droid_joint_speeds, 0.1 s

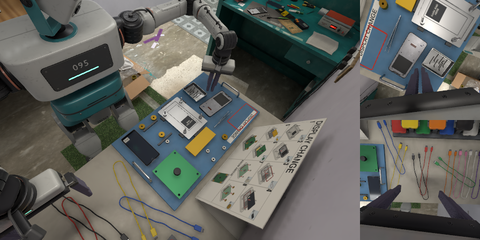R joints 110 46 -87 95 106 -106 51, 460 -241 1059, 0 0 -100, 0 -100 0, 128. L joints 78 93 -74 115 93 -94 -27, 338 459 918, 0 -1 -100, -74 -67 1, 10. Torso joints 325. Base. Camera 661 -81 1598, -35 39 -85, 65 76 8

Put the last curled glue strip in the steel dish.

[0.00, 0.00, 0.00, 0.00, 0.00, 0.00, 0.00, 0.00, -0.06, -0.48, 0.10, -0.99, -0.14, -0.09, 1.28, 0.92, 0.000, 0.000, 0.000, 0.00]
